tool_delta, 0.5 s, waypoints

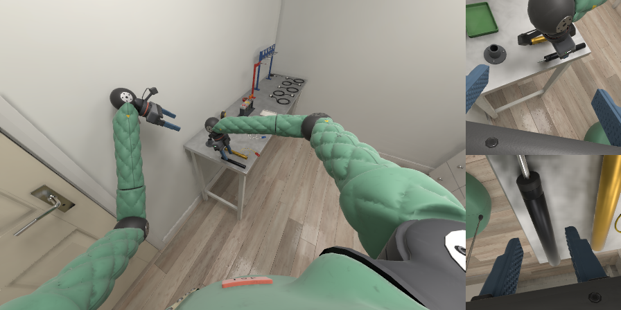R -28 682 658, 38 90 -22, 50 0 87, 46. L -275 422 627, 68 67 29, 41 -3 -91, 110. Camera 737, 0 72 70, 100 0 0

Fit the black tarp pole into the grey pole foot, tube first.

R509500537500500500500 L500500500500500500500
